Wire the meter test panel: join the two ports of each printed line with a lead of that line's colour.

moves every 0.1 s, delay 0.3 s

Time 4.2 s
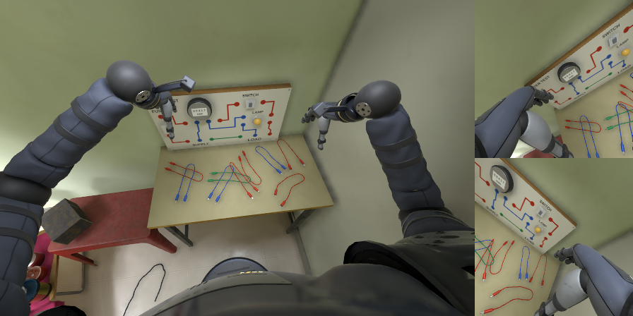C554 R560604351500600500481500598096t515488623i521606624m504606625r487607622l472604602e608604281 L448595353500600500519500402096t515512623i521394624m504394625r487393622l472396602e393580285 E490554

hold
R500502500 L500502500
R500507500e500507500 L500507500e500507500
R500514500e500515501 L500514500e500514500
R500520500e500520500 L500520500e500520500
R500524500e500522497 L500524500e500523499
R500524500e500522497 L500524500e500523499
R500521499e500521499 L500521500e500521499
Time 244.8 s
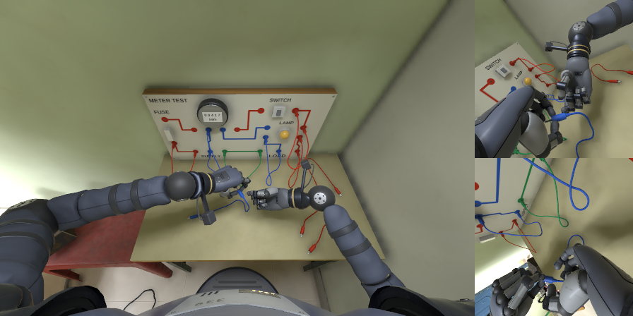C551 R507633318401488493486589543017t517525606i517569608m506543574r490540566l479539559e592626237 L501634321528595514420531449002t517466606i519443608m507455565r490458558l478459552e390595282 E500552

R491500499506499500500t501505500i501494500
R487502497507500500500
R486503495507500500500i501495500
R488502495i500495500
R492501495t500501500i500495500
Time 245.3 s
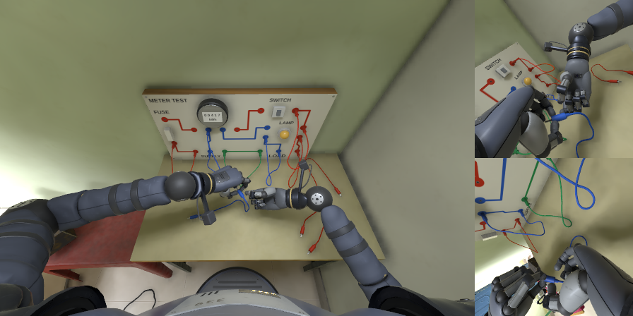C551 R505633318401488491486587548012t517528606i517566608m506543574r490540566l479539559e590627237 L501634321528595514420531449002t517466606i519443608m507455565r490458558l478459552e390596282 E500552

Rt500502500i501495500
R499501499500500500500t500503500i501494500
R500500500t500504500i500499500
Rt500504500
Rt500501499i500497498
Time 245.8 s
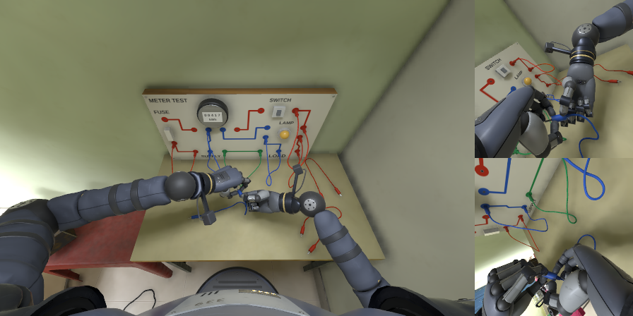C551 R500634316401489491486584552005t518531606i518559608m507543574r490540566l479539559e587628235 L501634321528595514420531449002t517466606i519443608m507455565r490458558l478459552e390596282 E500552

Rt500503498i501493497m500500498r500501498l500500499
Rt501506496i502490495m500500497r500500497l500500497
Rt501507496m500500497l501500497
Rt501507497i502491496m500500497r500500497
Rm500500497r500500497l501501498
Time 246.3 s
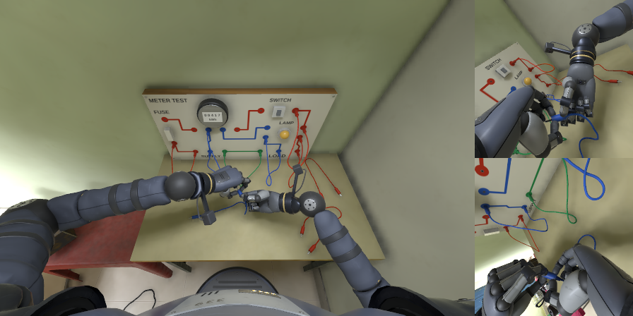C551 R500634316401489491486584552002t517533606i518557608m507543573r490540565l478540558e587628235 L501633321528595514420531449002t517466606i519443608m507455565r490458558l478459552e390595282 E500552

Rt500507497m500500497l500501498 L500500500
Rt500508496m500500497r500500497l500500498
Ri501491495m500500497l500500498 Lt501499500i500502499
Rm500500497r500501497l500501498 Lt501500500i500501500
Lt500502500i500499500
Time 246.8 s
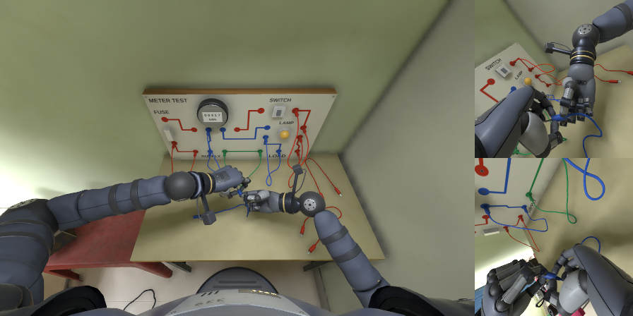C551 R500634316401489491486584552001t518534606i520556608m507544568r490540561l479540554e587628235 L501633321528595514420531449002t517466606i519443608m507455565r490458558l478459552e390595282 E500552

Rm500501498r500501498l500501498 Lt500503500i500497500
Lt500505500i500496499
Lt499507501i499490500m500501502r500500502l500500502
Rm500501499r500501499 Lt499506500i498490500m500501505r500502503l500500503
Li499493500m500501507r500503504l501502505
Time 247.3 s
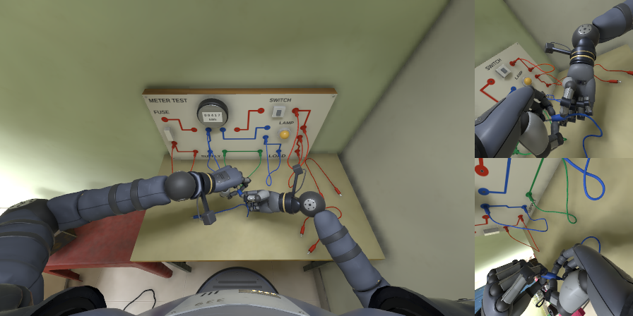C551 R500634316401489491485584552001t517534606i520556608m507544564r490541557l478541552e587628235 L501633321528595514420531449005t518469606i519441608m507455565r490458558l478459552e390595282 E500552

Lm500500506r500502504
Rr500502499 Lm500500504r500500502l500500502
L500498500r500500502l500500502
L498495499m499500503r500500502
L496489499r500500502
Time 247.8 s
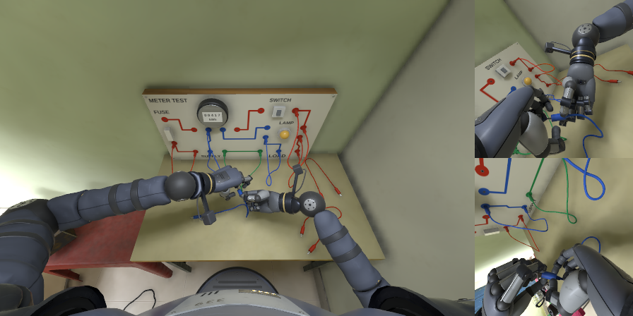C551 R500634316401489491486584552001t517534606i520556608m507545563r490542556l478542551e587628235 L501633321528595514420531449016t517475606i517431608m507457571r490461562l478461557e390596282 E500552

L493483499m500500501l501500501
R501501499499501500500 L487482500498497498500r500499501
R504503497497502501500 L479486502496493495500
R504503500494503501500 L473490504495489492500
R502502506491505502500 L469494506494487490500
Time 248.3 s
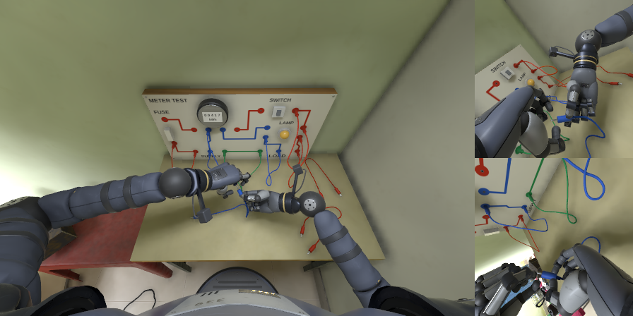C551 R500634316401489491486584552001t517534606i520556608m507545563r490543556l478542551e587628235 L499628320528595514420531449016t517475606i517431608m506457575r490460565l479461559e388593282 E500552

R497497516488507503500 L467496508493486489500
R489491528487507504500 L467497509493486489500
R485486536487507504500 L467498508493486489500
R484485536485508503500 L466500508493485489500
R484487534485509504500 L467501508493485489500
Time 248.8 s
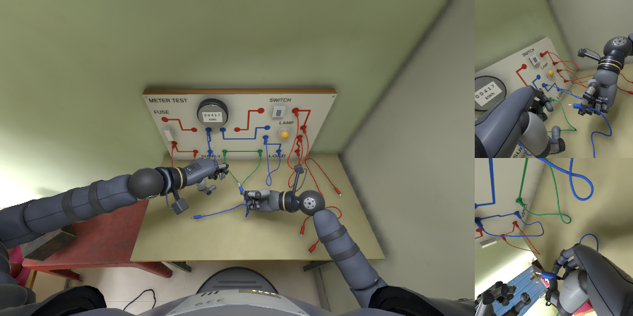C551 R501634321401484502486591539001t517534606i520556608m507545563r490543556l478542551e586629235 L483623323541590512440537429016t517475606i517431608m506457575r490460566l479461560e377588269 E500552

R485489533486509506500 L467503507493486489500
R486492532486510507500e485499526 L467505507493486490500
R486494532487511508500e495495527 L467506508492485490500
R486496533488511508500e495494527 L468506508493486490500
R485496535488511508500e495492530 L470505507494487490500
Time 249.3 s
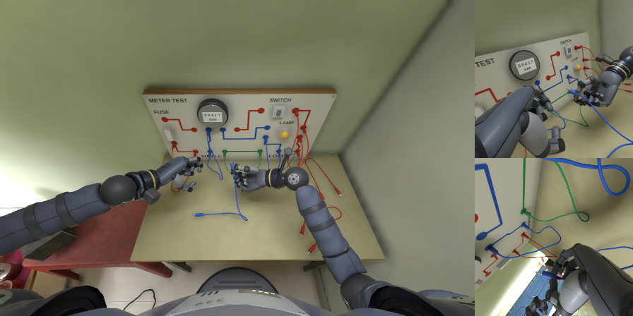C551 R492627341405478522482597516001t517534606i520556608m507545563r490543556l478542551e574631252 L466623327556582513470535412016t517475606i517431608m506457575r490460566l479461560e368581253 E500552

R485495536489510508500e498489533 L474505506494488491500
R488496536491508507500e500486534 L482503504496492494500
R493498534492507505500e497487529 L490502503498495497500
R496499531493506504500e491491522
R497499525495505504500e489494516
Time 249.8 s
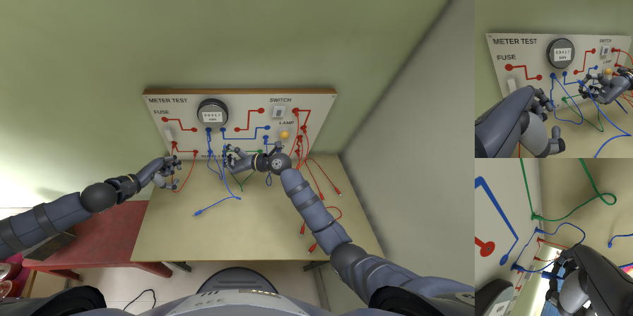C551 R484624360415472545469595499001t517534606i520556608m507545563r490543556l478542551e571627268 L450626331566573519498527404016t517475606i517431608m506457575r490460566l479461560e366578242 E500552

R498499516497503502500e491496510
R499499508
R500500503500501500500
R501500501
hold
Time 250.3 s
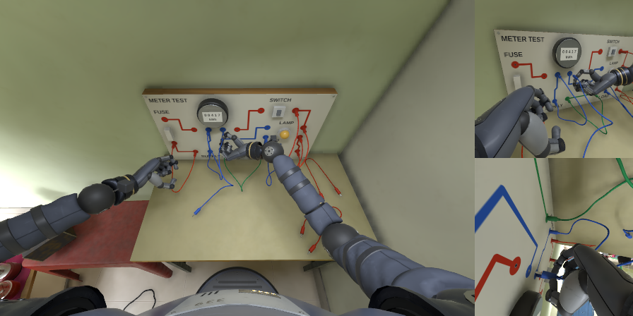C551 R482623374421472555462592493001t517534606i520556608m507545563r490543556l478542551e567623279 L449626332567572520501526403016t517475606i517431608m506457575r490460566l479461560e366578240 E500552

hold
R499500502499498500500
R498499504498496500500
R498498506499496500500
R499499507499497500500
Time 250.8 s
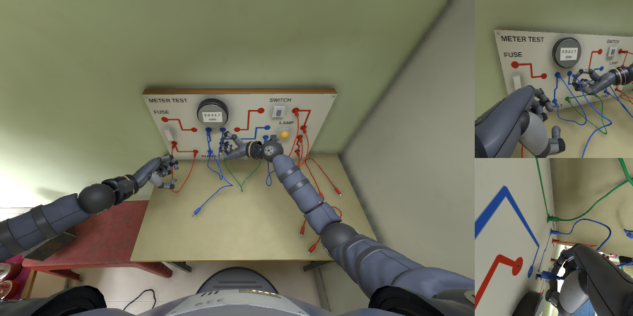C551 R482623374421472555462592493001t517534606i520556608m507545563r490543556l478542551e566622279 L449626332567572520501526403016t517475606i517431608m506457575r490460566l479461560e366578241 E500552

R500500507
R500500506500499500500
R501500504
R501500504
hold
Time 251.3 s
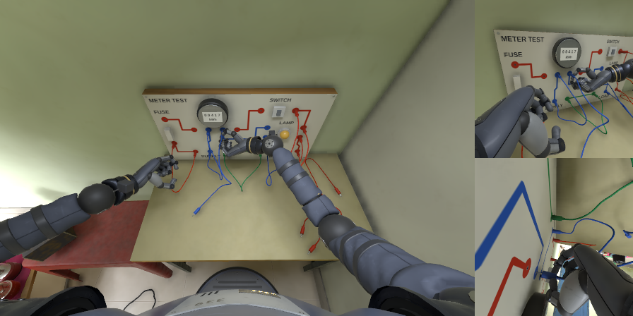C551 R481623377419473551462592489001t517534606i520556608m507545563r490543556l478542551e565620284 L449626332567572520501526403016t517475606i517431608m506457575r490460566l479461560e366578240 E500552

hold
R501499502
hold
Rt502509496i501489494
Rt503514492i502484490r500499501
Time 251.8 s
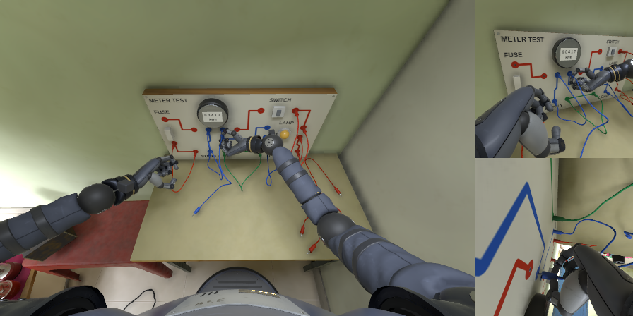C551 R481623379418473551463592489001t516535606i520556608m507545563r490543556l478542551e564619285 L449626332567572520501526403016t517475606i517431608m506457575r490460566l479461560e366578241 E500552

R502499502t503517491i502482488
R502499503r499500500
R501500505
R501500506t504517490
R501499507
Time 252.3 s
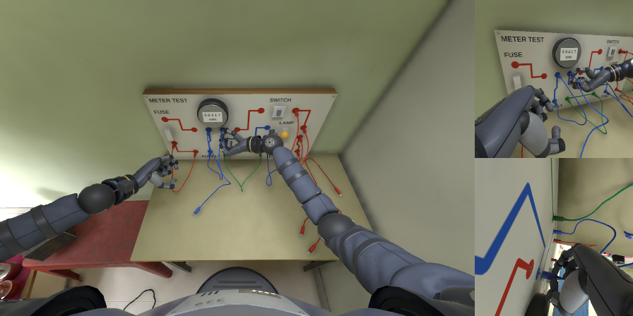C551 R481623379418473551463592489001t516535606i519556608m507545563r490543556l478542551e564619285 L449626332567572520501526403016t517475606i517431608m506457575r490460566l479461560e366578241 E500552

R501499507
R501499508
R502500509
R502500509
hold
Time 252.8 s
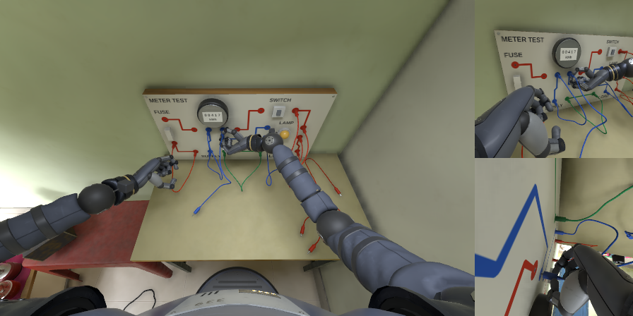C551 R481623380418473551463592489000t515535605i519556608m507545563r489543556l478542551e564618286 L449626332567572520501526403016t517475606i517431608m506457575r490460566l479461560e366578241 E500552

R501499508
hold
hold
hold
hold
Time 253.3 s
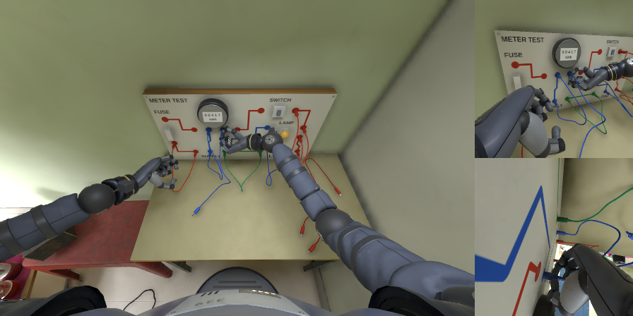C551 R481623382418473551463592489000t515535605i519556608m507545563r489543556l478542551e563618287 L449626332567572520501526403016t517475606i517431608m506457575r490460566l479461560e366578241 E500552

R501499502
R500500499
hold
hold
R500500500
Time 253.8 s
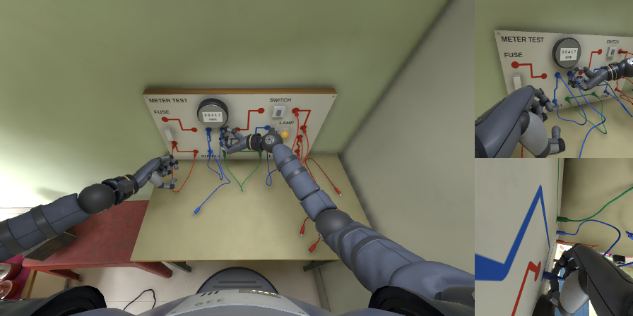C551 R481623381418473551463592489001t515535606i519556608m507545563r489543556l478542551e563618287 L449626332567572520501526403016t517475606i517431608m506457575r490460566l479461560e366578241 E500552

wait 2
Rt503511495i502489493m500499502r500499502l500499501 L501503499499498500500
Rt502500499i500503498m500498507r500500504l501499503 L501507499498495501500
R502500499t501493500i498512499m500499507r501498507l501498507 L502513497496491502500
R505502498t500492500i495513499m500500506l501499505 L503517497495488503500e511527490
R509504494t500490502i496511500m500500506r500499505 L503520496494485503500
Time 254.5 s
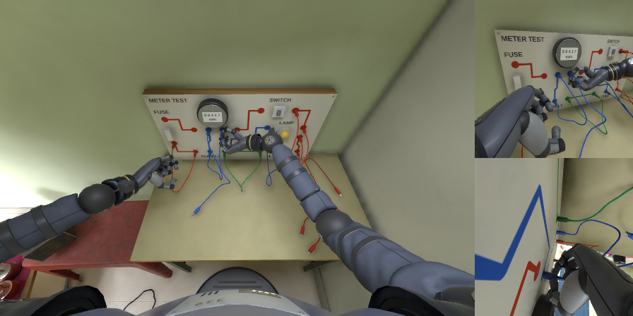C551 R481623381418473551463592489001t516535606i520556608m507545563r489543556l478541551e563618286 L449627332566572520502525403016t517475606i517431608m506457575r490460566l479461560e366579240 E500552

R512504490t500495501i498504501r500500503l500500502 L504520494494484503500
R516504484e522505488 L506519491493484503500
R519503479i500499500r500500502l500500502e527505484 L507517490493483504500
R522502474502498499500r500499501 L509518487493483504500
R522499469503495497500 L511518485494484503500
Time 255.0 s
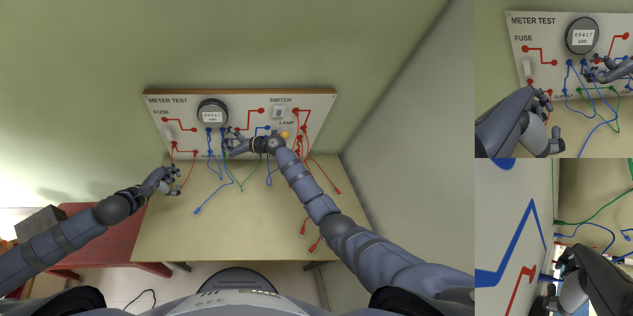C551 R485625378418473551463592489017t517525607i517570607m507543574r490541564l479540557e566620283 L450636330558577527524517404016t517475606i517431608m506457575r490460566l479461560e373594234 E500552

R520494465505491494500 L511519484493484503500
R517490464507488492500 L510520485493484504500
R514490467508487490500 L508519488493484504500
R511492471509486490500 L507519491493484503500
R507494477509486490500 L505520494494484503500e534520499
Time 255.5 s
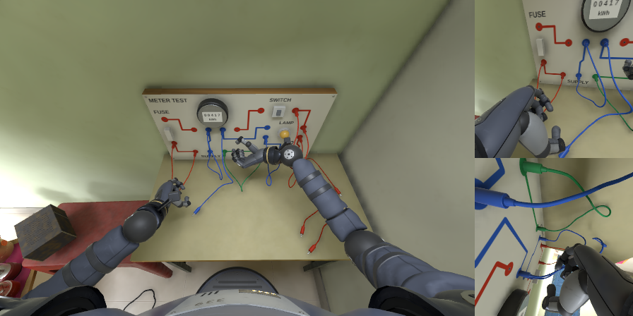C551 R495624363414475544468594491017t517524607i517569607m507543575r490540566l478540559e582622274 L454646323543584533551507414016t517475606i517431608m506457575r490460566l479461560e390614227 E500552

R503496482509486490500 L503523496494485504500e531516501
R500498485509486490500 L502527497494487503500e529513500
R499498486508486490500 L502529497495488502500e525510499
R499499486508486489500 L502523498497492502500
R499498486509486490500 L501514499498495501500
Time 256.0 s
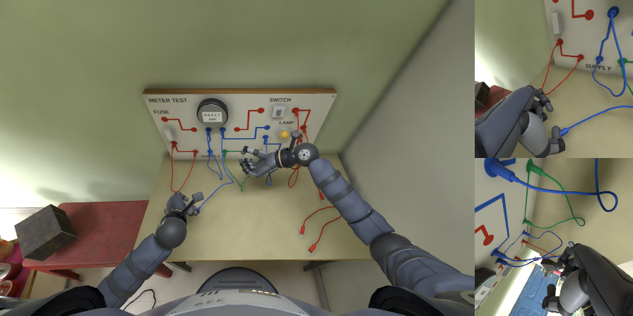C551 R500621349403486521486599500017t517524607i517569607m507543575r490540566l478540559e593617272 L457656319530589533572502431016t517475606i517431608m506457575r490460566l479461560e409626225 E500552

R498498485509486490500 L500507499
R499498486508486490500
R499498486508486490500
R499499486508487489500
R498498486509487489500
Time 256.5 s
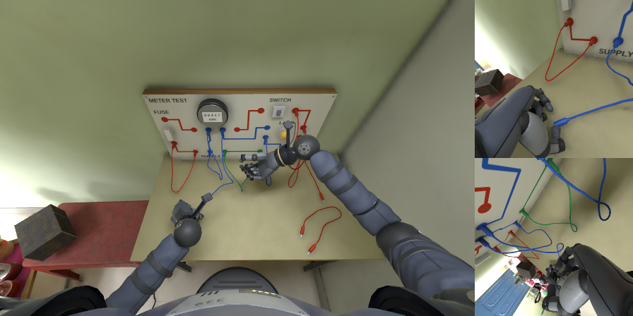C551 R500621339400504494503599515017t517524607i517569607m507543575r490540566l478540559e596612277 L457668317522593531583500444016t517475606i517431608m506457575r490460566l479461560e417629224 E500552

R498498485508486490500
R498498485508486490500
R498498487507488491500
R498499491505491494500
R499499494504494496500
